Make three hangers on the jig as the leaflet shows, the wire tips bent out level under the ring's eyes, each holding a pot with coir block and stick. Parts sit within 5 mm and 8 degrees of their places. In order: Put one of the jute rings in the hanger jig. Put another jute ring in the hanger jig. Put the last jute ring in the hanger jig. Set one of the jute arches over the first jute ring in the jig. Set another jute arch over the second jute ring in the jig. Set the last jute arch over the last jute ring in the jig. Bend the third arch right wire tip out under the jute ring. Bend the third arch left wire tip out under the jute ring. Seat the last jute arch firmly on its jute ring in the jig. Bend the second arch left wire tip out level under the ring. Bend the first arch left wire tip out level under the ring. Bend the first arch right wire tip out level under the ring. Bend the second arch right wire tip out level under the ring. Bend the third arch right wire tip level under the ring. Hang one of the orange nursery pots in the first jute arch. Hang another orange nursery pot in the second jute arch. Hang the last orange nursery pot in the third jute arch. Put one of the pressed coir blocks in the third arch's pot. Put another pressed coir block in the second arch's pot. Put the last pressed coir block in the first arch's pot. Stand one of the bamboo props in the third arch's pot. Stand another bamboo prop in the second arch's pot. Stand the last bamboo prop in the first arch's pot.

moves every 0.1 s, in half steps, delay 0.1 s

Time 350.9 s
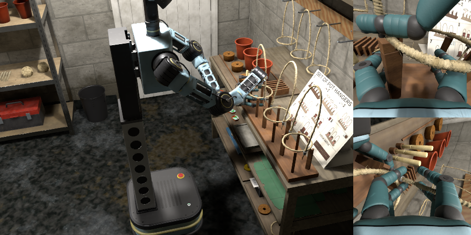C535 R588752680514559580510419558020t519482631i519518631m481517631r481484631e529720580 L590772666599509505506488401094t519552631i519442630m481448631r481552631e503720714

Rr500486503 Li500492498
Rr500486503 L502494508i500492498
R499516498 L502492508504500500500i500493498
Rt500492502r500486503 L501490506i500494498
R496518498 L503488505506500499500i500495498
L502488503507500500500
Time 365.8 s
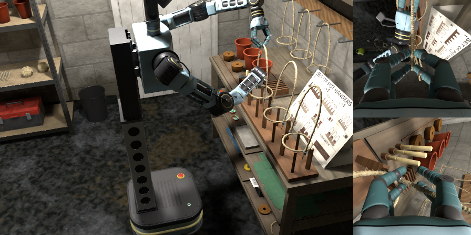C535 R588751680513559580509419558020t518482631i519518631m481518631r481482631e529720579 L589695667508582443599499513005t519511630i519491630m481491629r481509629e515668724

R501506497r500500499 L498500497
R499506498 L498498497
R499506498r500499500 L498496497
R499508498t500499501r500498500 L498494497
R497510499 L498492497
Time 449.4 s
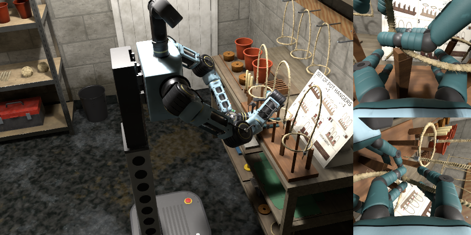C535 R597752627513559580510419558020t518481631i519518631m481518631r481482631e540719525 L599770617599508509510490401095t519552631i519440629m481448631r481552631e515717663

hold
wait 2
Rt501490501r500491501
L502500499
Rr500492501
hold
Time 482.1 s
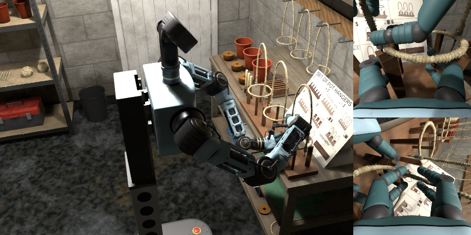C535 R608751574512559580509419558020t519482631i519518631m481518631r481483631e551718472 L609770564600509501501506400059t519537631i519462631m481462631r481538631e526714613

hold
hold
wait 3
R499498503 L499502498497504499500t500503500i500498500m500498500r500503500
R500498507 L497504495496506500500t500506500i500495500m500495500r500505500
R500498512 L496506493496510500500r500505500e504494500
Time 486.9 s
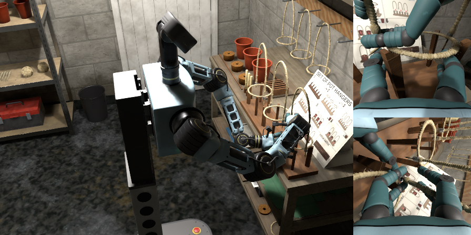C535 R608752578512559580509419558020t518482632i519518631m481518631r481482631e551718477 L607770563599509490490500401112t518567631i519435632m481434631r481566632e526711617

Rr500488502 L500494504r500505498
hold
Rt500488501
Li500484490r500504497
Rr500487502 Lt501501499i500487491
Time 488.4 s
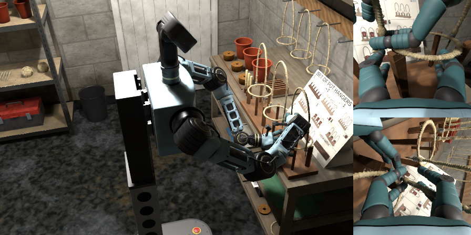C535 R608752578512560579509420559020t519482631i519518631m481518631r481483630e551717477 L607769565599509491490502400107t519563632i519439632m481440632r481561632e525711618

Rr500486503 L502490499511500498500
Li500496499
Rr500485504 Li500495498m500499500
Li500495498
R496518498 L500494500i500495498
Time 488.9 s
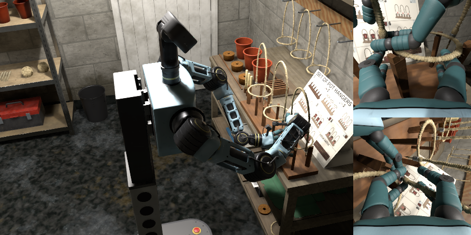C535 R609752578513560579509420559021t519481631i519518631m481518631r481483630e551717477 L607768565599509491491504400109t519564631i519438632m481436631r481564631e526710618

Rt500489502r500485504 Li500495498
Rr500484504 Li500495498
Rt500490502 Li500494498
L500494500509500499500
L498492501i500494498
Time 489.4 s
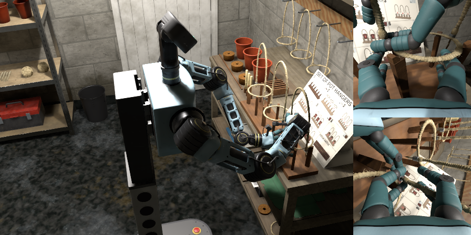C535 R609752578513560579509420559021t519481631i519518631m481518631r481482631e551717477 L607768565599508491491504401111t519564631i519437631m481436631r481564631e526710618

Rt500491502 L498492501512500500500
L499492503i500494498
hold
Rt500492501 L500492500509502499500
Li500494497
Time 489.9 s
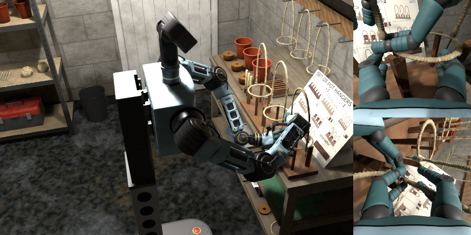C535 R609752578513560579509420559021t519481632i519518631m481518631r481482631e551717477 L607768565599509491491506401111t519564631i519436632m481436631r481564631e526710618

hold
hold
hold
Rt500492502
hold
hold
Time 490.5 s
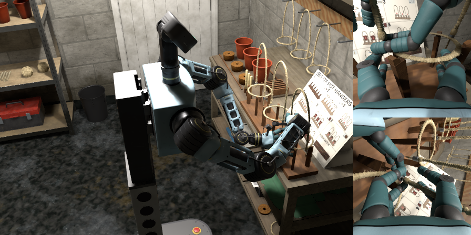C535 R609752578513560579509420559020t519481631i519518631m481518631r481483631e551717477 L607768565599509491490506401112t519564631i519435631m481436631r481564631e526710619

Rr500483503 L500496500506498499500
R496516498 L500498500502498499500i500496498
R496512498t500492501 L499500498500498500500
R496508498 L497500499498500501500t500499500i500498499m500501500r500499500
R496506498r500483502 L497502499497500502500i500499500
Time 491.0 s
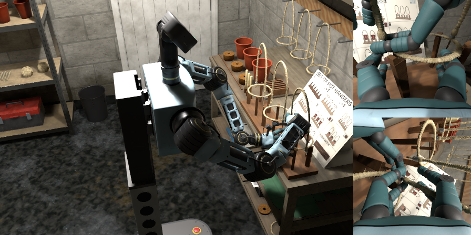C535 R609752578512560579509420559021t519481632i519518631m481518631r481482632e551717477 L607768565599508491491504400112t519564631i519436631m481436631r481564631e526710618

R496502498t500494501r500484502 L497502499496500500500t500498500i500501500m500502500
R496500498 L497504499496498500500t500497501i500506502m500505502r500495502
R496498498r500487501 L499506498497496502500t500493502i500512503m500511503r500489503
R496496498t500499500r500489501 L500510500498496501500t500488502i500519503m500519503r500481503
R499496498t500501500r500491501 L502512499498494501500t500483502i500527502m500526502r500473502
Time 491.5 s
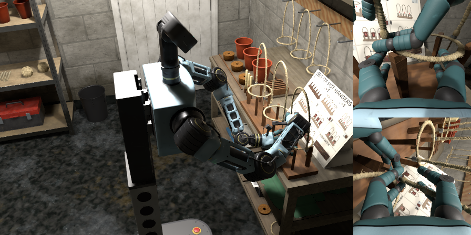C535 R608751579512559580509419559026t519476632i519518631m481518631r481477632e551717477 L607769565599508493492500400097t519558633i519444633m481444633r481556633e525711618

R499496498t500505499r500493501 L501514502500494500500t500480501i500532499m500532499r500468499
R499496498t500505499r500496501 L500514504500494500500t500509497i500486496m500487496r500514496
R499496498t500504499r500499500 L499512505t500515497i500474496
Rr500501500 L499506503i500474497r500525497
Rr500504499 Lr500511498
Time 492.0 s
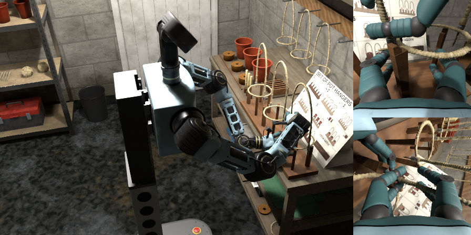C535 R608751578512559580509419558021t519481631i519518631m481518631r481473633e551717477 L608772566600508496496500400096t519557631i519445632m481446632r481555632e525713616

Rt500501500r500505499
Rr500507499 Li500499500m500498500
Rr500506499
hold
hold
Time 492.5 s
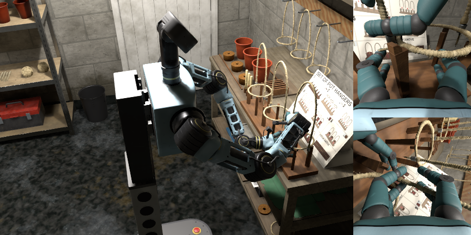C535 R608751578512559580509419558020t519482631i519518631m481518631r481481631e551717477 L608772566600508496496500400101t519558631i519441631m481441631r481558631e525713615

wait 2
R497496499 L498496497t500499500i500501500m500502500r500498500
R497492499 L499492494t500495501i500507502m500509502r500492502
R497490499 L500488493t500497501i500504501m500505501r500496501
R499490498 L502486492t500492501i500511502m500512502r500489502
R499490498 L501486495t500500499i500499500m500500499r500500499
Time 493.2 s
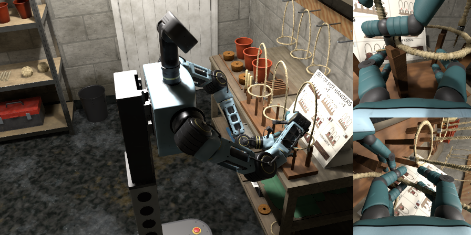C535 R608750579512559580509419558020t519482631i519518631m481518631r481482631e551717477 L608770565600508496496500400091t519553632i519447633m481448632r481552633e525713616

L500486496t500496500i500506500m500507500r500494500
R497494499 L498488497t500504499i500495498m500493498r500506498
R497494499 L497490499503500501500i500496498
L497490499m500493499
R496496498 L498492501
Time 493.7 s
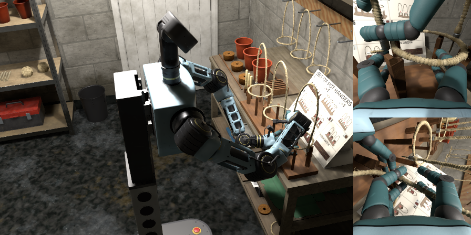C535 R609749578512559580509419558020t519482631i519518631m481518631r481482631e551717476 L608768565600509496496500400093t519555631i519445632m481446631r481554631e526712616

L498492501502500499500t500501500
R495498499 L498494501503500498500
hold
hold
R497498499 L499498498
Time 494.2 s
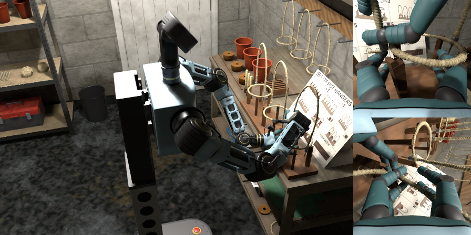C535 R608748578512559580509419558020t519482631i519518631m481518631r481482631e551717476 L608767565600508496496502400096t519556631i519444631m481444631r481555631e526711617

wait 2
L499498498498500501500
L499496498496502500500
R497496499 L497496499496506500500
L495498499498508501500
R499496498 L494498497498510501500
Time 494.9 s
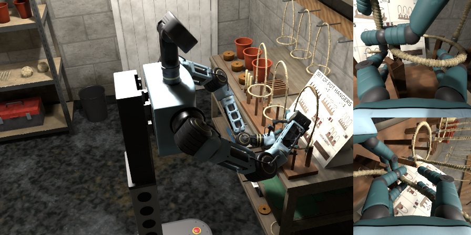C535 R608748578512559580509419558020t519482631i519518631m481518631r481482631e551717476 L609767565599508494494500400096t519556631i519444631m481444631r481555631e526711618

R498498497 L494498497500510500500
L494498497500508500500
hold
hold
hold
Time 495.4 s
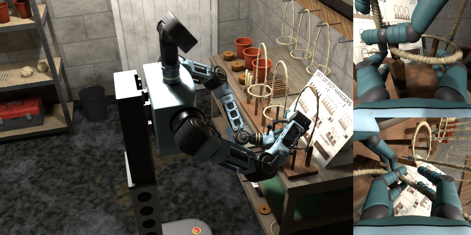C535 R608748578512559580509419558020t519482631i519518631m481518631r481482631e551717476 L608767564599509489489500401096t519556631i519444631m481444631r481555631e525710619

L499502498
L499504498
L500506496
L501506497500498500500
L499508498
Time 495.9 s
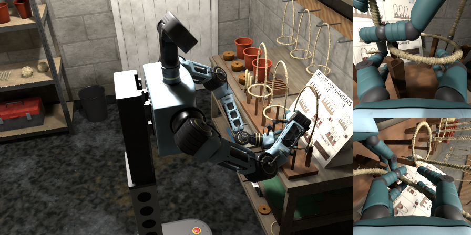C535 R608748578512559580509419558020t519482631i519518631m481518631r481482631e551717476 L608768564599509489489500401096t519556631i519444631m481444631r481555631e525711618

L499508498500496500500e505504485
L499510498500496500500
L500510500500494500500
R496498498 L500512504500492500500
L500512504500492500500
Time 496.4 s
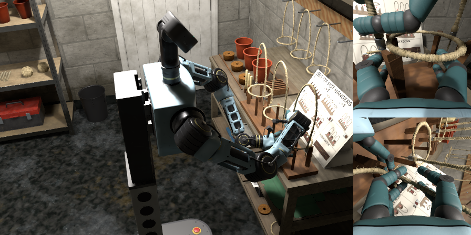C535 R608748578512559580509419558020t519482631i519518631m481518631r481482631e551717476 L608770564599509493493500400096t519556631i519444631m481444631r481555631e526712616

L499510503
hold
hold
hold
hold
R496490500 L480500498
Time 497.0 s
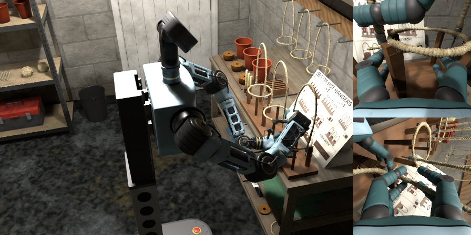C535 R608748578512559580509419558020t519482631i519518631m481518631r481482631e551717476 L608772565599509495495500400096t519556631i519444631m481444631r481555631e526713615

R492482502 L461502497
R492480502 L443504494
R492482502 L435504492
R493488500 L433504493
R493492500 L434504495502498499500t500494500i500506500m500506500r500494500
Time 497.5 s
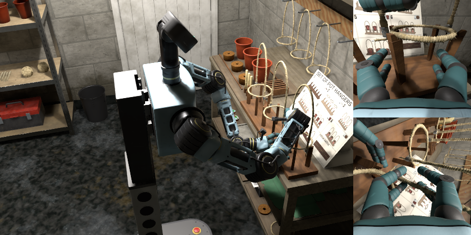C535 R607745579512559580509419558020t519482631i519518631m481518631r481482631e552716475 L598773564599509495495500400096t519556631i519444631m481444631r481555631e523714618

R492494498 L443504501502494499500t500488500i500512500m500512500r500488500
Re504496495 L454504509504492500500t500488500i500512500m500512500r500488500
R494496497 L465504516506490499500t500488500i500512500m500512500r500488500
R494496497 L472502519507490500500t500488500i500512500m500512500r500488500
R495496499 L475502521507490500500t500498500i500502500m500502500r500499500
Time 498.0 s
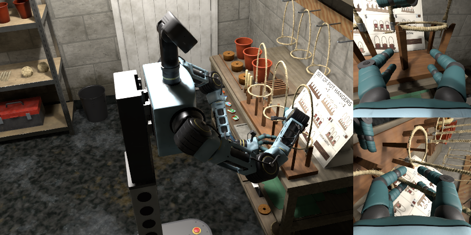C535 R606744578512559580509419558020t519482631i519518631m481518631r481482631e552716474 L589773565600509500499502400067t519541631i519458631m481458631r481542631e520716620

L477500520507488500500t500492499i500513499m500513499r500487499
R499498498 L478502522507488500500t500496500i500505500m500505500r500495500
R500498496500502500500 L478502522506488499500i500505500
R500498493500506500500 L478502522506488499500t500489498i500515497m500515497r500485497e497502499
R501498490500508500500 L479502519506490499500t500499500i500501500m500501500r500500501
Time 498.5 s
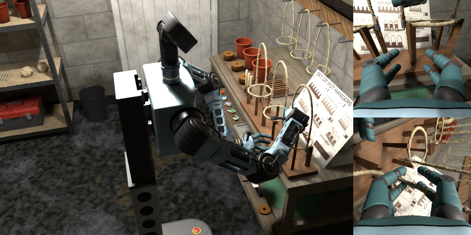C535 R606744578513559580510419558020t519482631i519518631m481518631r481482631e552716473 L585774570599509508507507401049t519533631i519467631m481467631r481533631e518717621

R500498488500512500500 L485500514506492499500t500502500i500497500m500497500r500503500
R497498488500514500500 Li500493501m500493501r500507501
R497498488502514499500
R497498488502514499500
R494498482502516499500
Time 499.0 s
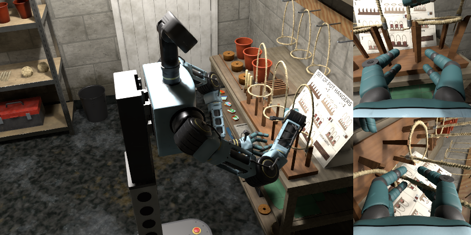C535 R606744576520559578515419557020t519482631i519518631m481518631r481482631e551717470 L583774573599508512511510401049t519532631i519467631m481467631r481533631e518718621

R491498473500516500500
R481494456500514500500
R475490438500510500500
R469484421500498500500
R468476410500486500500
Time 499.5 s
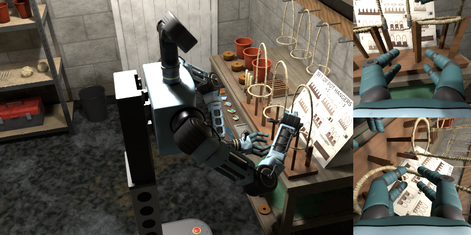C535 R603743566527559576519419555020t519482631i519518631m481518631r481482631e548719459 L583774573599508512511510401049t519532631i519467631m481467631r481533631e518718621

R469472407500476500500
R472470412500472500500
R475474426500474500500
R480478442500480500500
R488486463500486500500
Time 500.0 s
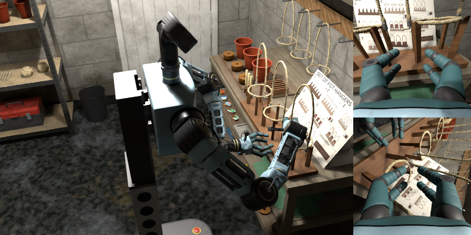C535 R598738551516559579511419558020t519482631i519518631m481518631r481482631e545717446 L583774573599508512511510401049t519532631i519467631m481467631r481533631e518718621

hold
R496496493
hold
hold
hold
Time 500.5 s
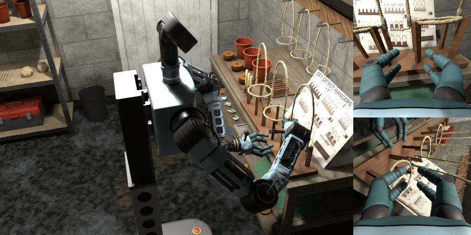C535 R597737547512559580509419558020t519482631i519518631m481518631r481482631e544715443 L583774573599508512511510401049t519532631i519467631m481467631r481533631e518718621

hold
hold
hold
hold
hold
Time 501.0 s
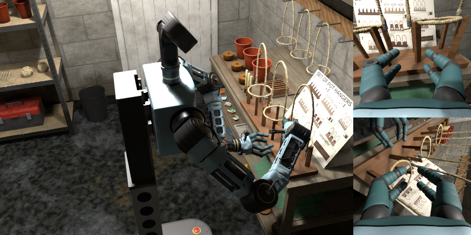C535 R597737547512559580509419558020t519482631i519518631m481518631r481482631e544715443 L583774573599508512511510401049t519532631i519467631m481467631r481533631e518718621

hold
hold
hold
hold
hold
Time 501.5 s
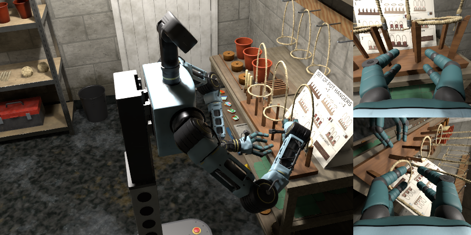C535 R597737547512559580509419558020t519482631i519518631m481518631r481482631e544715443 L583774573599508512511510401049t519532631i519467631m481467631r481533631e518718621

R497516490492494491500t500492500i500508500m500508500r500492500 L496508516490492506500t500492500i500508500m500508500r500492500
R496534481482486481500t500485500i500515500m500515500r500485500 L494516534478484513500t500488500i500512500m500512500r500488500
R493554469472478468500 L492528553463476520500t500488500i500512500m500512500r500488500
R493570460464472459500 L491536568452468526500t500498500i500505499m500505499r500495499
R490580452457468451500 L488540574445462528500t500489497i500518494m500518494r500482494
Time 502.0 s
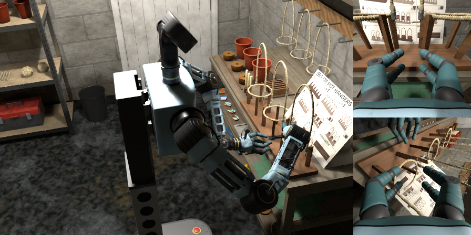C535 R597743544513565575494425566046t519468631i519531631m481531631r481469632e544715442 L582777578596518519520498402027t519521631i519478631m481478631r481522631e516718623

R490586448453464449500 L487542577441458530500t500496499i500506498m500506498r500493498
R492586447451460448500 L483540573438456529500t500487496i500519493m500519493r500481493
R494582446449458449500 L480536565437454528500t500499501i500501501m500501501r500499501
R494576446449458449500 L478532557437452523500t500492497i500512496m500512496r500489496
R494572446450456451500 L476526549436452521500t500507503i500489505m500490505r500511505
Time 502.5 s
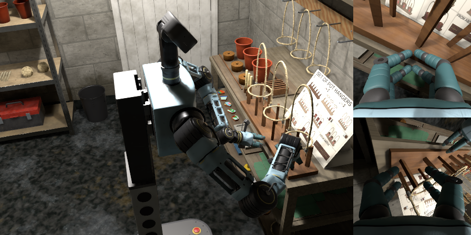C535 R596761533523580555453460578050t519467631i519533631m481533631r481467631e543713438 L579787594581548532551467421003t519512629i519492627m481492627r481508627e510716632

R495566447448454452500 L475522540438450520500i500489504r500511504
R497560448448454454500 L474518531437450519500
R498554453448454454500 L475512521438448518500
R499550454447452457500 L478508513439446515500
R499544459447452457500 L480502505439446515500
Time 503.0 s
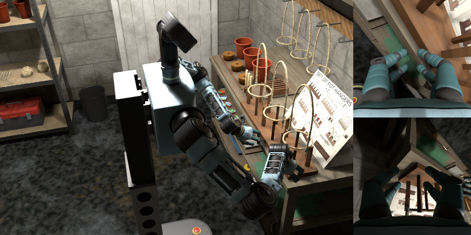C535 R596775521538587532421513560050t519467631i519533631m481533631r481467631e542713436 L574792601559575530580449469019t519518631i519482631m481483631r481518631e503713639

R500538461445452458500 L482498497439446515500m500499500
R500534465446452460500 L485492490441444514500
R502530471444452461500e511498510 L489486486441444514500
R502526476444452461500 L494480478441444514500
R502520480444452461500 L496476474441444514500
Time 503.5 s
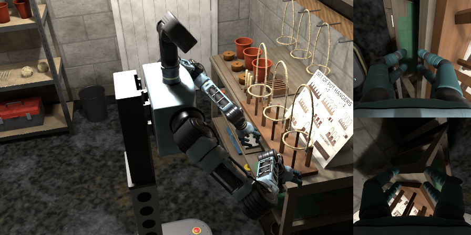C535 R597783514555582515417553518050t519467631i519533631m481533631r481467631e543712437 L570791599542590514586456525020t519518631i519482631m481482631r481518631e499711642

R503514485444452464500 L501470467441444514500
R503510489444452464500 L504464463443442513500
R502506496442454465500 L508458458444442515500e503490505
R501504502441454463500 L513454455442442516500
R500500507441454463500 L519446454442444516500
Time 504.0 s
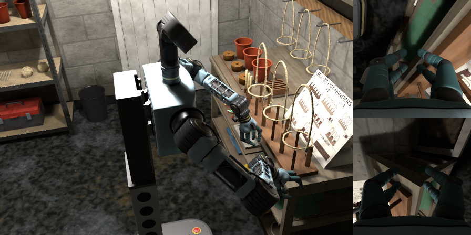C535 R598785511572569505436569466050t519467631i519533631m481533631r481467631e545713441 L571784591531595491569484570020t519518631i519482631m481482631r481518631e498709643

R498496513443454462500 L523442452442444516500
R497492518443456462500 L526436450443444517500
R494490525442456460500 L530430448441444518500
R493486532440458461500 L534424447441444518500
R491484536439460459500 L536420451441444518500
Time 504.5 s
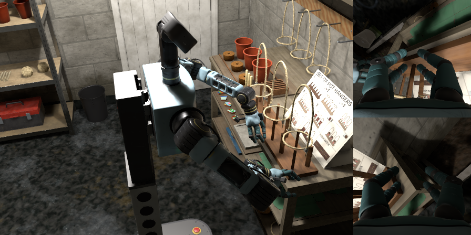C535 R598783515585552505468560427050t519467631i519533631m481533631r481467631e547715446 L576772581528590467539521590020t519518631i519482631m481482631r481518631e499709643

R487480540441460458500 L539414452440446521500
R482478545441460456500 L542410452440448521500
R478476550441462456500e515502556 L545404455439448522500
R474476555443464455500 L546402456439450522500
R474476555447466457500 L544406460443454522500
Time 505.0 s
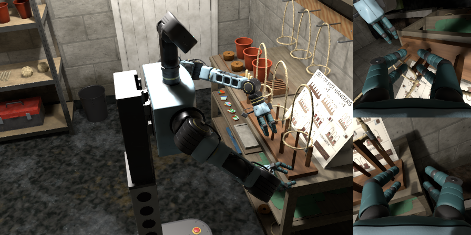C535 R595779524595528514506526404050t519467631i519533631m481533631r481467631e550716456 L585754571533576444498560580020t519518631i519482631m481482631r481518631e501710642

R476478549452470461500 L540414465448458519500
R480480542460476468500 L532430472458466515500
R483484531470482473500 L525444476468474512500
R488490519481488483500 L514464485479484508500
hold
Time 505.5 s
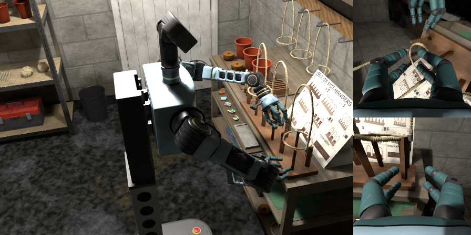C535 R591775533596510526526493404050t519467631i519533631m481533631r481467631e551716465 L593738564541561432471580553020t519518631i519482631m481482631r481518631e504711640

L500492496496496500500
L498498497
hold
hold
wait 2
R501498497
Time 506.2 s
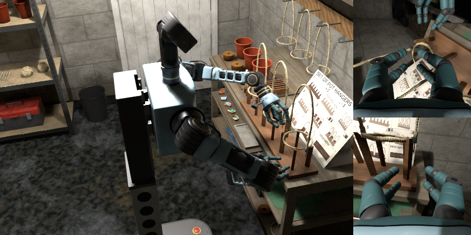C535 R591774534596509527528490405050t519467631i519533631m481533631r481467631e552716466 L593737564542559431469581550020t519518631i519482631m481482631r481518631e504711639

hold
hold
R499500498
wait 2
L514508485500494500500
L532520467500486500500
L550532447500478500500
L559540435500472500500
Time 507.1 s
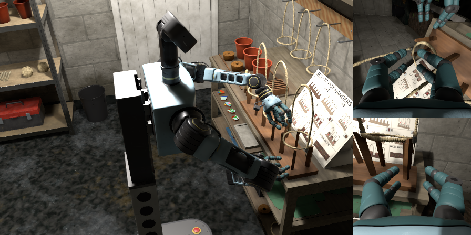C535 R591774534596509527528489405050t519467631i519533631m481533631r481467631e552716466 L597739561545559433467581549020t519518631i519482631m481482631r481518631e505712638

L565542429500472500500
L563540430502472499500
L559532435
L553522443501490497500
L543516454499500498500
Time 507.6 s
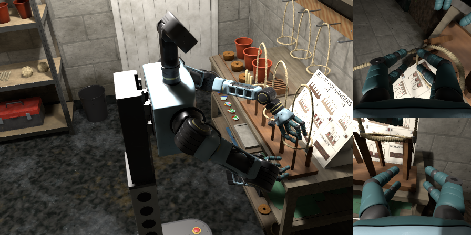C535 R591774534596509527528490405050t519467631i519533631m481533631r481467631e552716466 L611748547556559441459581543020t519518631i519482631m481482631r481518631e517718622

L533510465500506500500
L524506474500510500500
L517504481500512500500
L511502487499512498500
R500498500t500499500i500501500m500501500r500499500 L507502491501512497500
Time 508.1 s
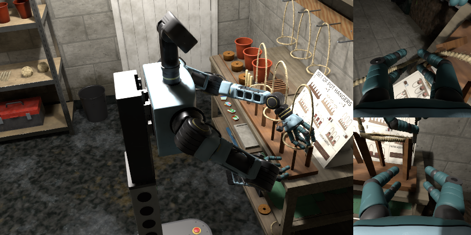C535 R591774534596509527528490405050t519467631i519533631m481533631r481467631e552716466 L617749541552559438462581545020t519518631i519482631m481482631r481518631e522717615

R511494510504496500500 L503502494502510499500
R523490519508494502500 L501502495500510500500
R534488526511492503500 L500502496500510500500
R538488529511492503500 L500500496500508500500
R537488532511490503500 L500500496500508500500
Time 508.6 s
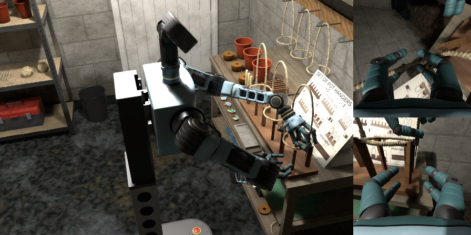C535 R595773537595509530531494405051t519466631i519534631m481533631r481466631e552715466 L617750540548559434466581547020t519518631i519482631m481482631r481518631e524716613

R534488531509490504500t500497500i500503500m500504500r500497500 L498500497500508500500
R530492527506492503500 L498500497500508500500
R523494524504492502500 L497502499
R518498522503494501500 L497502499500504500500
R515498521502494499500t500499500 L496502500500504500500
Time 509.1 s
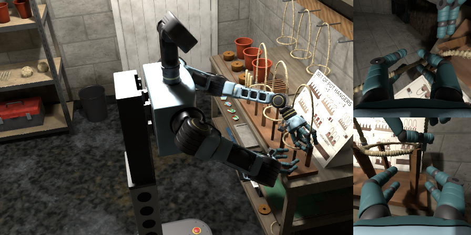C535 R602772544593509537537500407056t519464631i519536631m481537631r481464631e554713469 L617751539544559432468581549020t519518631i519482631m481482631r481518631e525716612

R512500521500494500500 L495502499500504500500
R512500521500494500500 L495500499500504500500
R508500514 L494500497
L492500498
R501498502500498500500 L492500498500502500500
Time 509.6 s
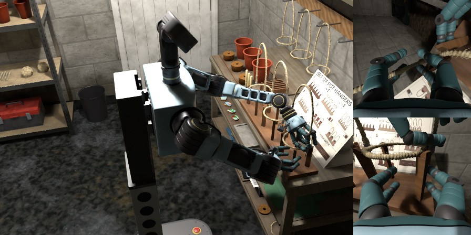C535 R604772547591509540540500408057t519463631i519536631m481537631r481464631e554713471 L617751539542559431469581550020t519518631i519482631m481482631r481518631e525716612

L492498498
L492498498
L492498498
L492500498
L492498498
